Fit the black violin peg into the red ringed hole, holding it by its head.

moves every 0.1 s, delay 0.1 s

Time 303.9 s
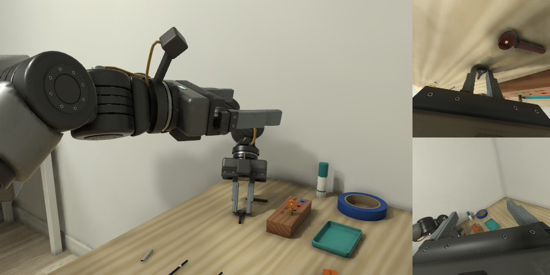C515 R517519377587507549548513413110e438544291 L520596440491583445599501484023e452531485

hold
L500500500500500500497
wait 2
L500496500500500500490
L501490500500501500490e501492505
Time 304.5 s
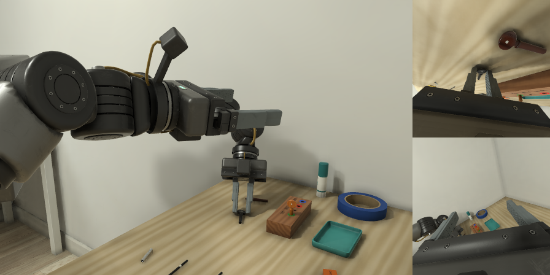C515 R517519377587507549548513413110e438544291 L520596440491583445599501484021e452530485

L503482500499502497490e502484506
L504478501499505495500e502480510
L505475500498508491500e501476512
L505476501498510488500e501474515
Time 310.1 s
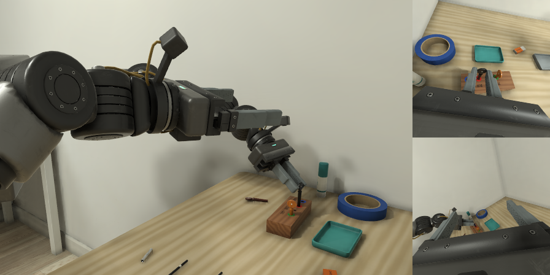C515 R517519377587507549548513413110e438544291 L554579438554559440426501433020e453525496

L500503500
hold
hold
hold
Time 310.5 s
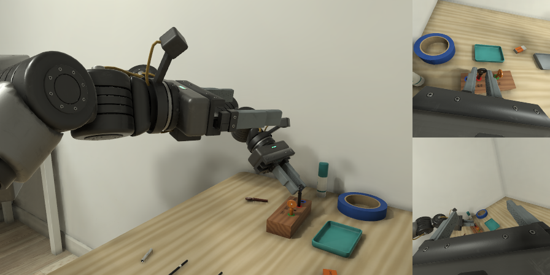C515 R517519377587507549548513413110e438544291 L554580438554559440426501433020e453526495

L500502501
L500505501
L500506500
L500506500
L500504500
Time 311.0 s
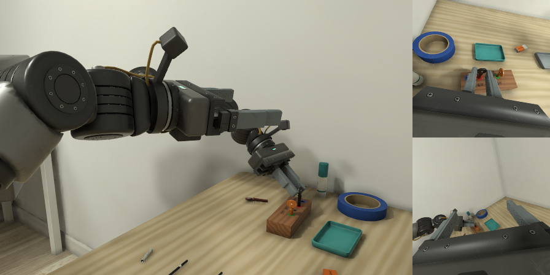C515 R517519377587507549548513413110e438544291 L554582438554559440426501433020e453527495

L500503501500500500510
L500502501500500500509
hold
hold
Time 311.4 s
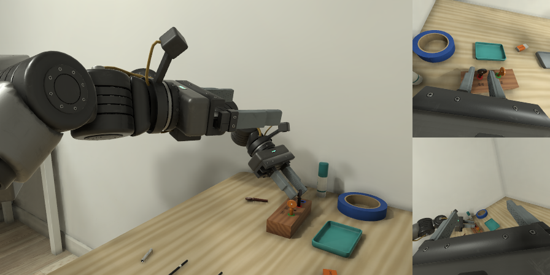C515 R517519377587507549548513413110e438544291 L554583438554559440426501433030e453528495

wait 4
L500500500500498500500
L500499500500496500500
L501499499500493500500
L501499499500492500500
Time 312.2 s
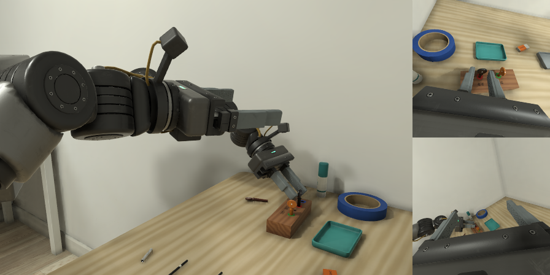C515 R517519377587507549548513413110e438544291 L554583438555559441427501432029e453527495

L501499498500489500500e500496504
L502499499499487500500
L501500499499489500500
L501500500500492500500
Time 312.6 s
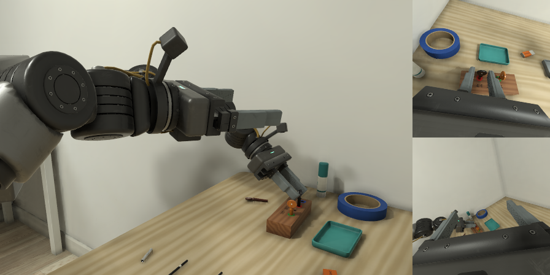C515 R517519377587507549548513413110e438544291 L554583438563559449437500422029e453526497

L501500500500494500500
hold
hold
hold
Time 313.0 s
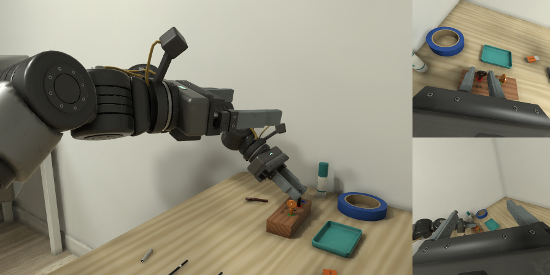C515 R517519377587507549548513413110e438544291 L555583438567559455445500417029e453525496

L500499500500500500471
hold
hold
hold
hold
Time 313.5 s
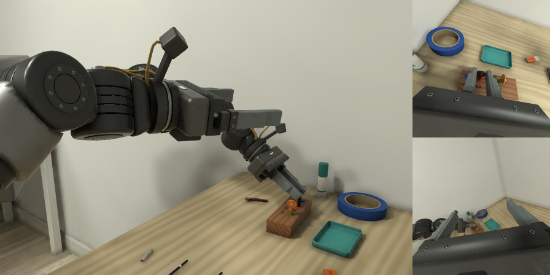C515 R517519377587507549548513413110e438544291 L555583438567559455445500417021e453525496

hold
L500501500500495500500
L500502500500490500500
L499503500500487500500
L499504500500488501500
L500504500500493501500
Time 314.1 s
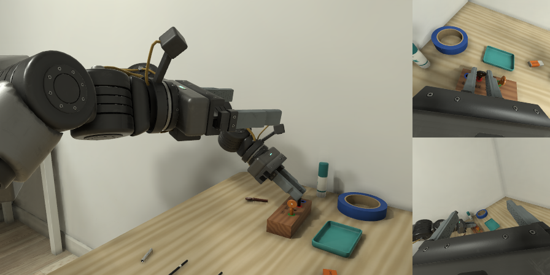C515 R517519377587507549548513413110e438544291 L555583438572558463454500411021e453524495

L500504500500499501500
L499504500500506500500
L499505500500510500500
L499506500500513501500
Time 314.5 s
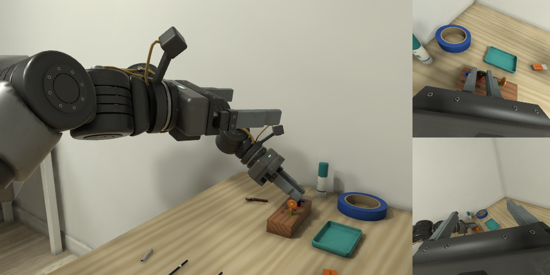C515 R517519377587507549548513413110e438544291 L555584438573558465457500410021e453524494

L500506500500513501500
L500506500501514501500
L499506500501513500500
L499506500501512501500
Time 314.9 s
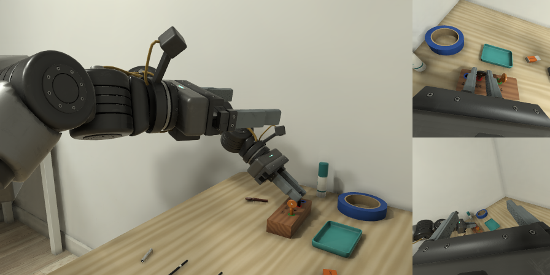C515 R517519377587507549548513413110e438544291 L555584438567558453443500418021e453527496

L500505500500509501500
L499505500500501501500
L500505501500493500500
L500506501501488500500
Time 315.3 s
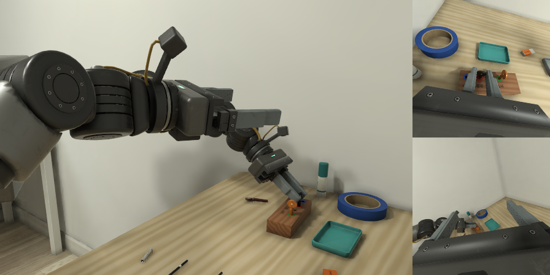C515 R517519377587507549548513413110e438544291 L555585437561558447434500425021e453529495

L500506501501488501500
L500505501501492501500
hold
hold
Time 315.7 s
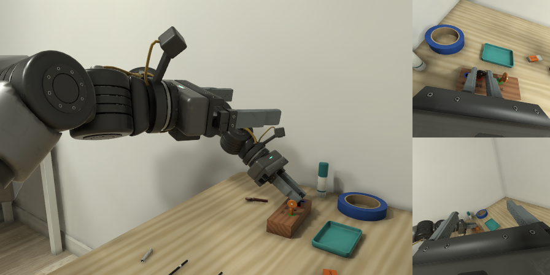C515 R517519377587507549548513413110e438544291 L555585438569558456446500416020e453527496

hold
L500503500
L500502500
L500500500500500501500
L500498500
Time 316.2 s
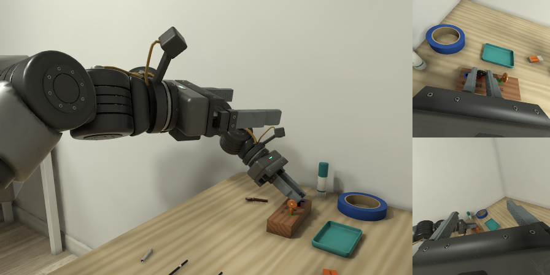C515 R517519377587507549548513413110e438544291 L555585438569558457446500416020e453527496

hold
L500497500
hold
hold
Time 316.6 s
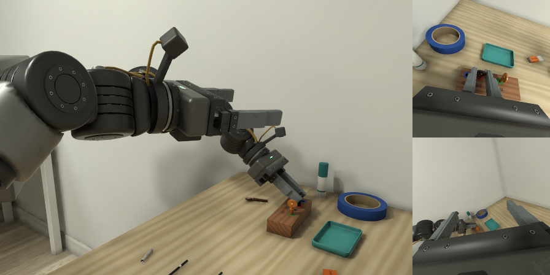C515 R517519377587507549548513413110e438544291 L555585438568559457446500416020e453526495

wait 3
L499499501
L499498501
hold
hold
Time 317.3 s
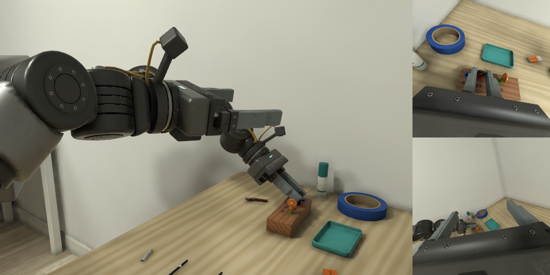C515 R517519377587507549548513413110e438544291 L555584438568559457446500416020e453526496

hold
L500502500
L500504500
hold
L499501500500500500510
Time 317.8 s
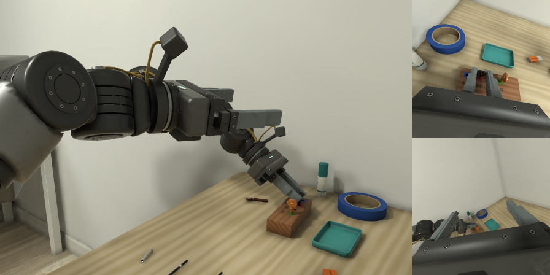C515 R517519377587507549548513413110e438544291 L555585438568559457446500416020e453526496

hold
hold
hold
L500499500
L499494501501500502500
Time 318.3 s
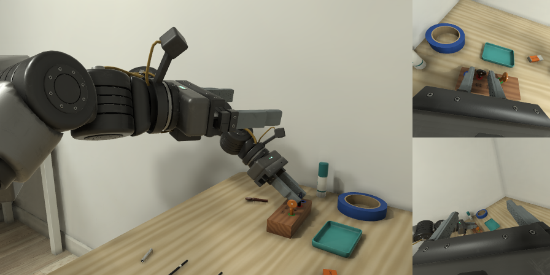C515 R517519377587507549548513413110e438544291 L555586438568559457446500416030e453527496

L498489501502500503500
L496480502503500505500
L493474504504500507500
L489465507506500509500
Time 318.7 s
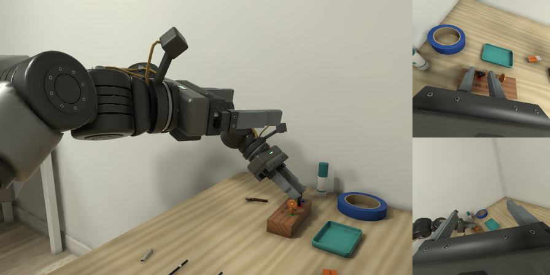C515 R517519377587507549548513413110e438544291 L554582438566562458446500416030e453523495

L484463510507500511530
L482463512507500510500
L482468512506500509500
L484475511505500507500
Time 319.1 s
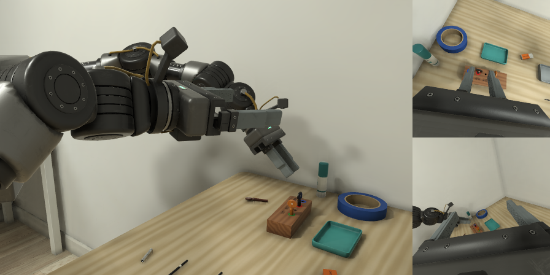C515 R517519377587507549548513413110e438544291 L549568441558573463446500416037e452508494

L487482508503500506500
L492491505
hold
L500500501
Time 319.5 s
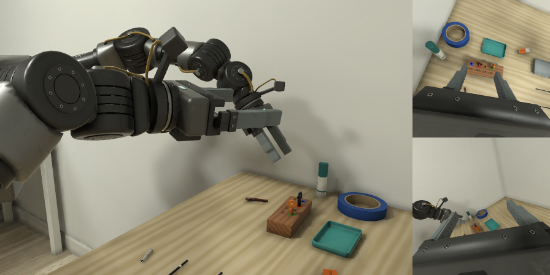C515 R517519377587507549548513413110e438544291 L544561445552579467447500415060e450500495

hold
hold
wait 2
L500501500
hold
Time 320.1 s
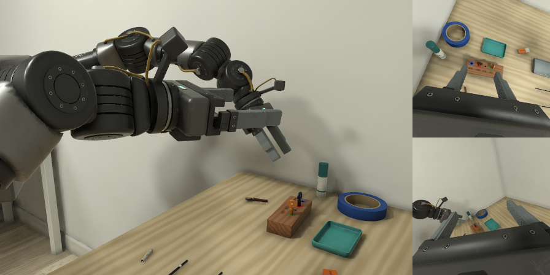C515 R517519377587507549548513413110e438544291 L544561445552579467447500415060e450500495

hold
hold
hold
hold
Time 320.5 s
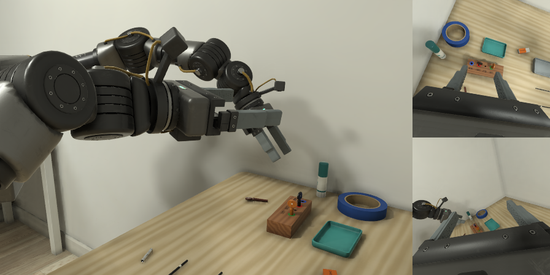C515 R517519377587507549548513413110e438544291 L544561445552579467447500415060e450500495

hold
hold
hold
hold
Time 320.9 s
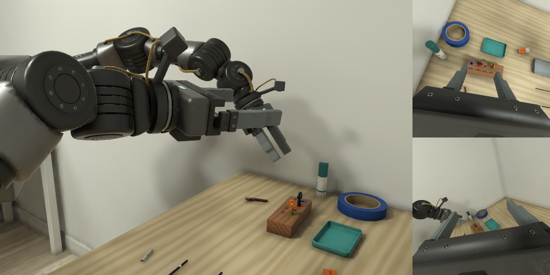C515 R517519377587507549548513413110e438544291 L544561445552579467447500415060e450500495

hold
hold
hold
hold
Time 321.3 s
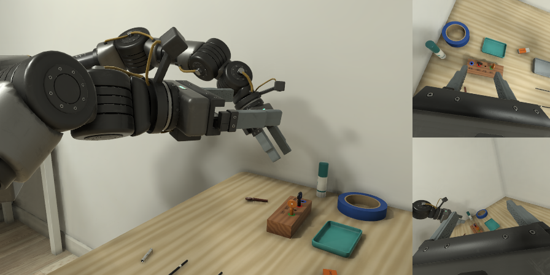C515 R517519377587507549548513413110e438544291 L544561445552579467447500415060e450500495

done
